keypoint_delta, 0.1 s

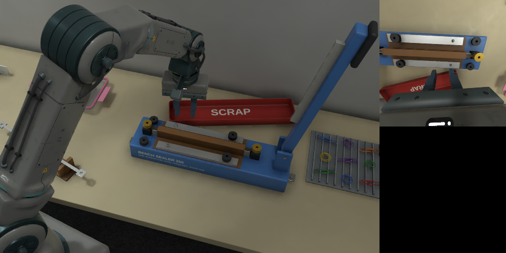R 4 822 781, 1 100 0, -99 1 14, 31. Base. Camera 951, 1 75 66, 100 -2 0

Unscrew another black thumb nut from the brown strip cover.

R515500496491501477508501521 B500500500
